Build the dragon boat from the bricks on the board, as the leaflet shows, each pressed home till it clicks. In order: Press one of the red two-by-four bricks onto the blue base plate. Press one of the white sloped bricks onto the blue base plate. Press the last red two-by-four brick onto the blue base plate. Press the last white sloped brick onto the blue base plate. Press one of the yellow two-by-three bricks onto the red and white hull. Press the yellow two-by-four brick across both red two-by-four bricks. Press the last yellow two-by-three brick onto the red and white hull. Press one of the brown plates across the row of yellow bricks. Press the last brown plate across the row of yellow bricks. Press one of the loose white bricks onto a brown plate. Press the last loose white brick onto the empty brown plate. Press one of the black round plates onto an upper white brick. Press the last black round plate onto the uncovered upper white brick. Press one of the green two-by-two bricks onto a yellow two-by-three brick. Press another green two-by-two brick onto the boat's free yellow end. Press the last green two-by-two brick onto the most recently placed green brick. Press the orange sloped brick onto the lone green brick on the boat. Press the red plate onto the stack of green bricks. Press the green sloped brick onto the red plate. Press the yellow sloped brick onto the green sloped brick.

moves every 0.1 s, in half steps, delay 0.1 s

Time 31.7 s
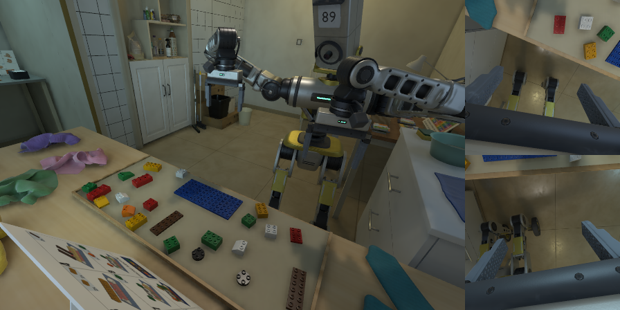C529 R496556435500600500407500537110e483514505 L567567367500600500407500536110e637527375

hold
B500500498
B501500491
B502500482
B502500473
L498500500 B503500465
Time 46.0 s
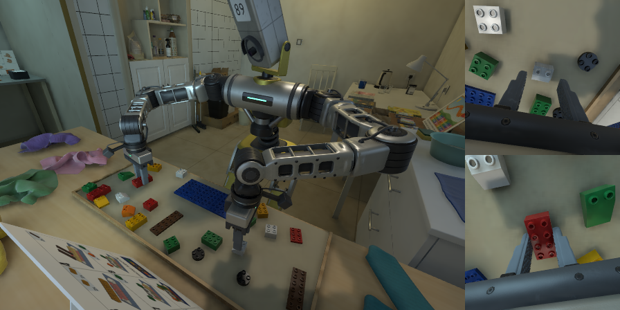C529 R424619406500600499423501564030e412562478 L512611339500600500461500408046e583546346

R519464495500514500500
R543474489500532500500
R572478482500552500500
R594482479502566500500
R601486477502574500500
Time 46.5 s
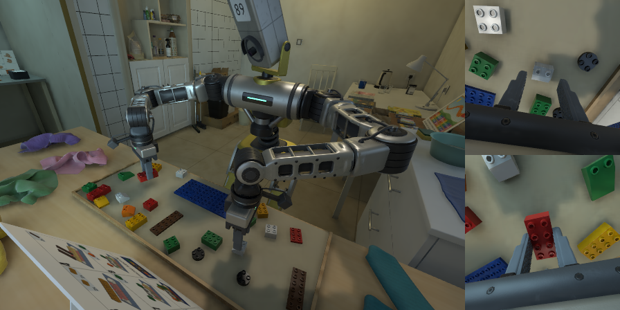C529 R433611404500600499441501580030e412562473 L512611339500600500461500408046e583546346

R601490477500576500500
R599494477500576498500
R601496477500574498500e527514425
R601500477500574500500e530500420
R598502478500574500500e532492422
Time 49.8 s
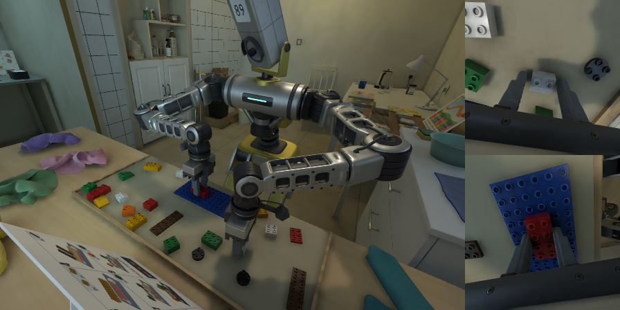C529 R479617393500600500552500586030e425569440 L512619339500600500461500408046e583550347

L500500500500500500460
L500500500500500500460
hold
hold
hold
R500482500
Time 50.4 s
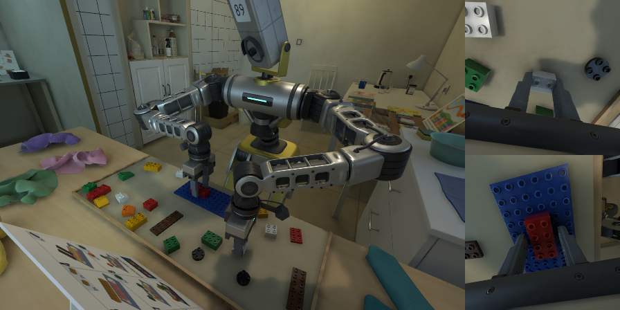C529 R479617393500600500552500586045e425569440 L512619339500600500461500408031e583550347

R496464501500502500493 L500498500
R475466498500512500500 L500482500
R445478495500526500500 L497468503
R414486493500542500500 L484466518
R391492492500554500500 L470472538500502500500
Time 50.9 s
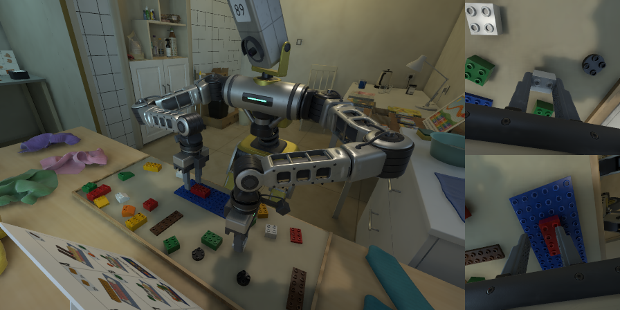C529 R470610392500600499563501577038e422565443 L512614340500600500461500408031e583549346

R383496492500560500500 L454478563500504500500e456484499
R382500490500560500500 L440480581500506500500
R380500491500558500500 L435484588500506500500
R380502491500558500500 L434488589502506500500
R380500491500560500500 L434488589500506500500
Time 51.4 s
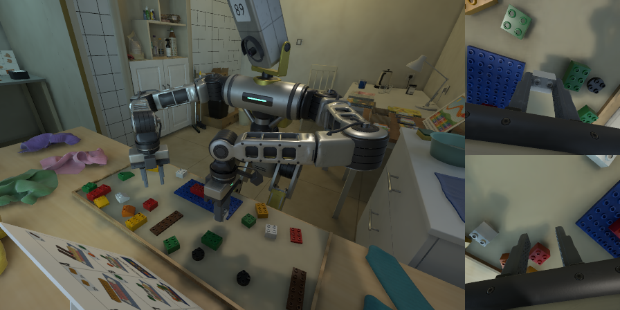C529 R438610390500600500595500531038e415562457 L497609360500600500456500410031e570545347

R380502491500560502500 L434490591500506500500
R382502490499558502500 L434492591500506502500
R385502492499556502500 L434494589500506502500
R402502494500548502500 L434498589500506500500
R424502492500538500500 L435502586500506500500
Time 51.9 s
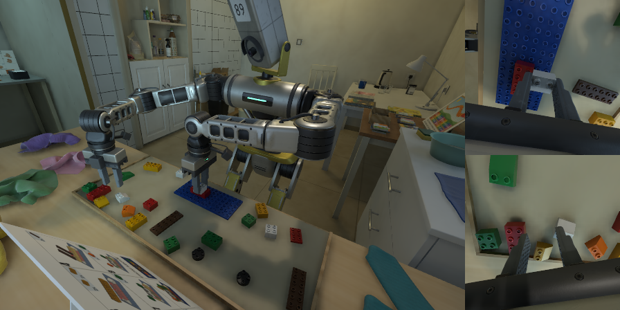C529 R405610388500600500597500476038e414560460 L479606385500600500451500413031e547545354

R449502492498526500500 L449508568
R468500496499516502500 L465512548500504502500
R485500500 L482516525
L496516507
L501510498
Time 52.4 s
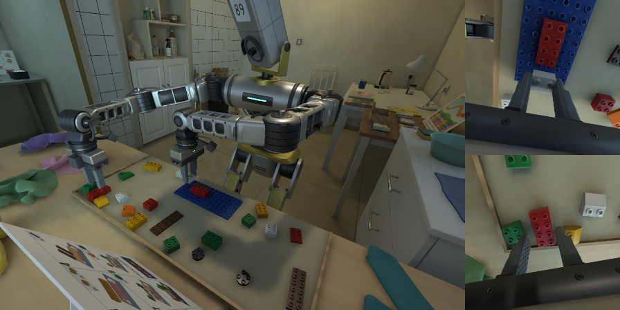C529 R395610387500600500591500459038e415559457 L469609399500600500448500414031e532547364

L501504498
hold
hold
L500514500
L500526498
L500528498
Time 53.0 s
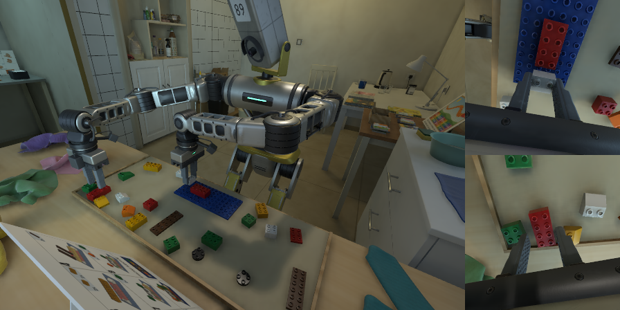C529 R395610387500600500592500460038e415559457 L469611399500600500448500414031e532548364

L502520500
L502514500
L500510500
L500510500
L500512500
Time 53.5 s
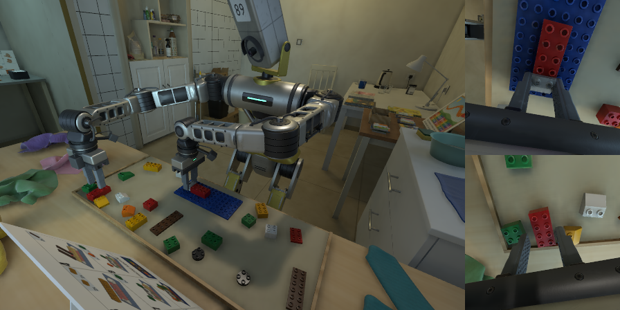C529 R395610387500600500592500460038e415559457 L469617399500600500448500414031e532551365

L500518500
L500522500
L500518500
hold
hold
R499512496
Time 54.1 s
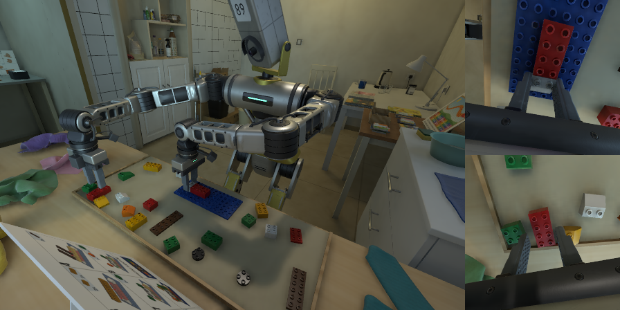C529 R395610387500600500592500460038e415559457 L469618399500600500448500414031e532552365

R499524494
R497530497
R498528499
R500526498 L500510500
R500522500 L500502500
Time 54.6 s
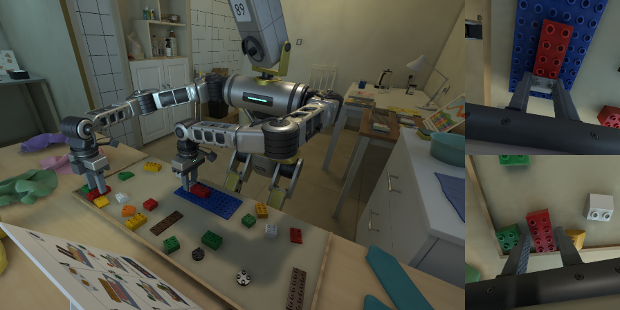C529 R395616387500600500592500460038e415562456 L469618399500600500448500414031e532552365

R498512500 L500500500
hold
R500500500
R500500500500500500462 L500500500500500498515
hold
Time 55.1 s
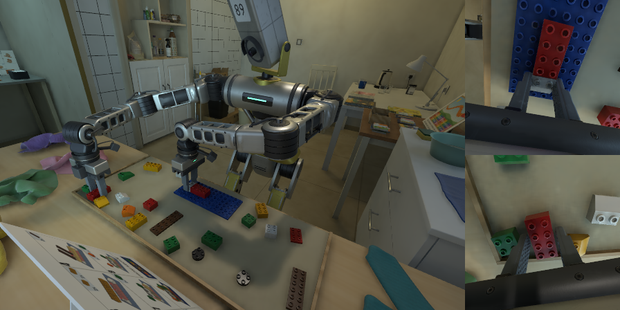C529 R395619387500600500592500460038e415563456 L469617399500600500448500414031e532552365

hold
hold
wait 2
R500482500 L500480500500500502500
R504466499500498500500 L504462499500502502500
R522462499500490500500 L524466490500508500500
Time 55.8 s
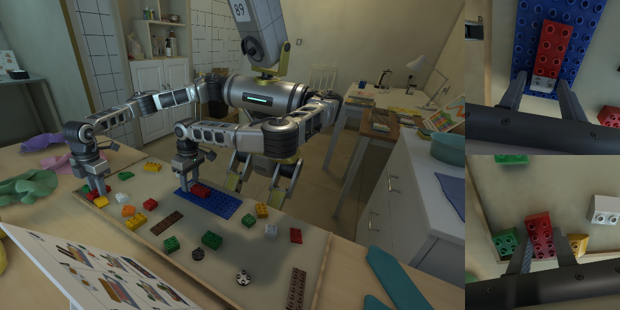C529 R395618387500600500592500460030e415562456 L469616399500600500448500414046e532551365

R545468499502482500500 L546478478500514500500
R576470498500470500500 L574486465500522500500
R600474498500458500500 L594490456500530500500
R611480499502454500500 L604492453502532500500
R613484499501452498500 L606494453501532498500e605486459
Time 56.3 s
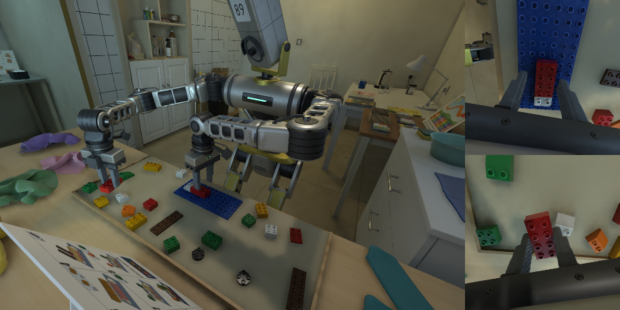C529 R411608386499600499598501482030e414560458 L484609391499600500435499424046e546546355

R613488499501452498500 L606498453500534498500e610486469
R613490499500452498500 L606498453500534498500e614490478
R613492499500452500500 L605498451500532498500e620494486
R613492499500452500500 L605498451500532498500
R613496499502452500500 L606502453500534498500
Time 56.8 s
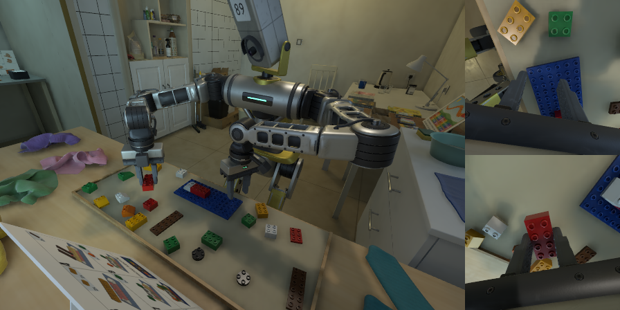C529 R442605386499600500596501527030e416560453 L513608378499600500415499448046e578543346

R613498497502452500500 L604502453500534498500
R613498497500452498500 L603500452500532498500
R613500499500454498500e534496438 L602500454501530498500
R613506499500454500500e541486432 L587500462502526500500
R607510498500454500500 L566500469500522500500
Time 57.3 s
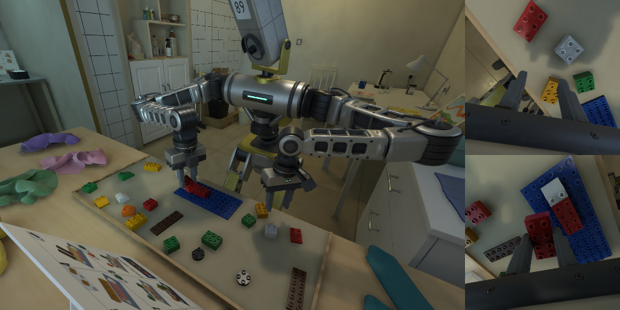C529 R473604385500600500574500567030e425561437 L542608365500600500403500477046e613544354

R584516498500464498500 L544498479498516499500
R555522499501478498500 L528500487500510498500
R527522500500488500500 L513500493
R508518500500496500500
R500512500 L500500500
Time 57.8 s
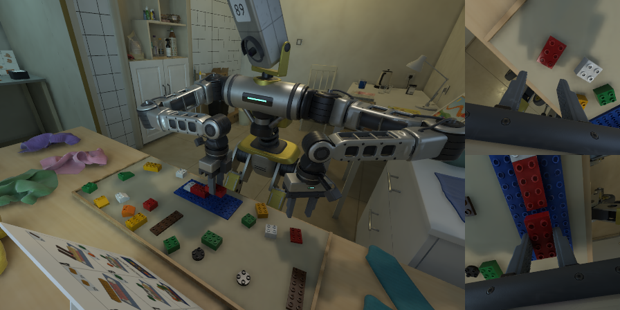C529 R493609384499600500551500586030e434562425 L553608360500600500401500490046e625545362

R498504500
hold
hold
hold
R498512500
R498524500
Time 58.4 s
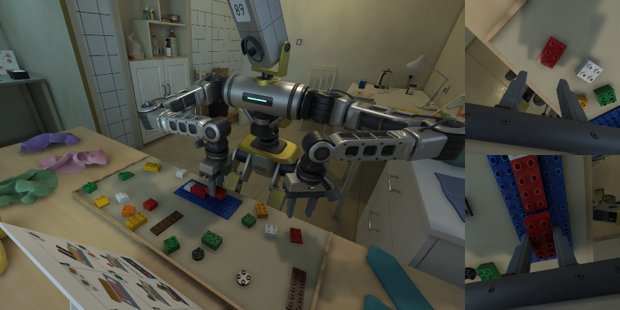C529 R493610385500600500551500586030e434563426 L553608360500600500401500489046e625545361

R498526500500500498500
R498520500
R498514500
R500512500
R500514500
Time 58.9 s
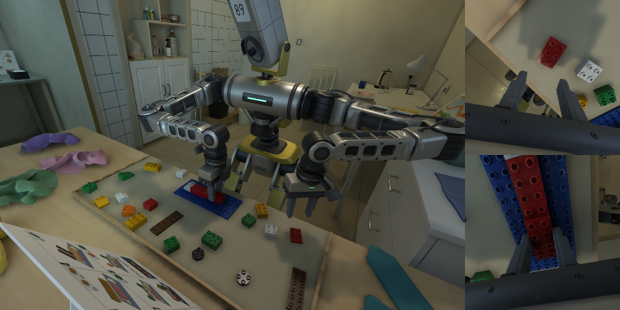C529 R492616385501600500551500586030e434565427 L553608360500600500401500489046e625545361

R500516500
R500524500 L500502500
R500530500500500500500
hold
R500526500
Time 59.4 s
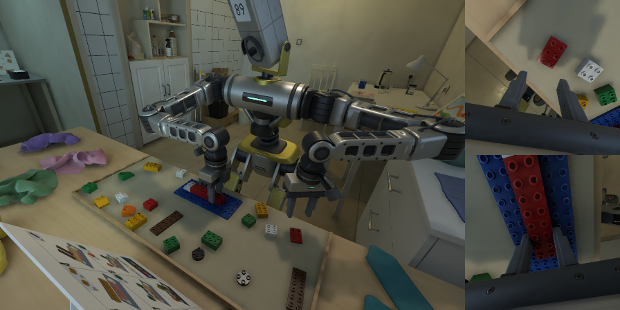C529 R492617385500600500551500586030e434566427 L554608360500600500401500489046e625545361

hold
hold
R500514500
R500502500500500500515
R500500500
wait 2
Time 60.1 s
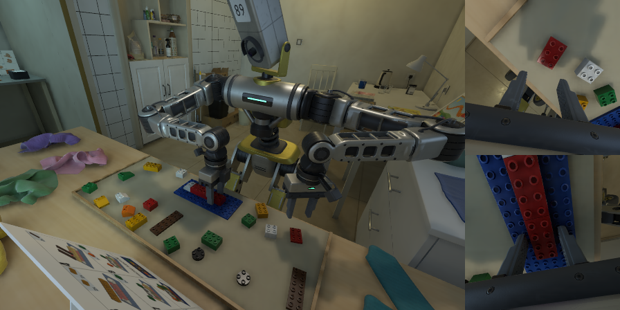C529 R492617385500600500551500586045e434566427 L553608360500600500401500489046e625545361

R500496500
R500480500
R496464501500498500500
R477468500500488500500
R450478498500474502500
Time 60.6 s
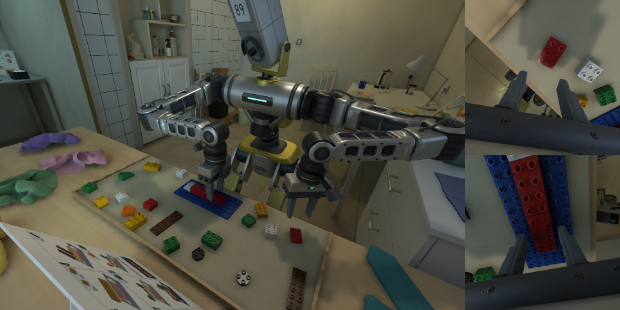C529 R492612385500600499550500587045e433564427 L554608360500600500401500489046e625545361

R421488497500460502500
R400492496500450500500
R392496496502444500500
R392498496500444500500
R392500496500444500500
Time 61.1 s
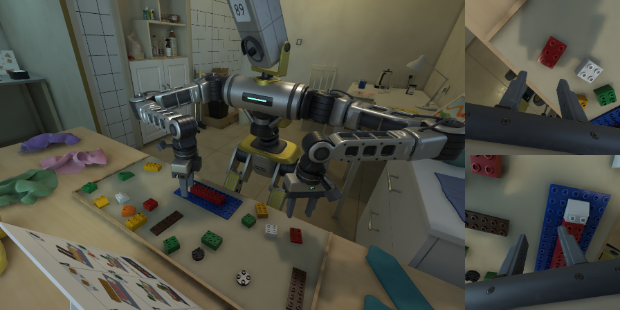C529 R467610384500600500509500600045e423559438 L553608360500600500401500489046e625545361

R390500497500442500500
R389502495500442500500
R391502494500444502500
R392502496500444502500
R394504498500444500500
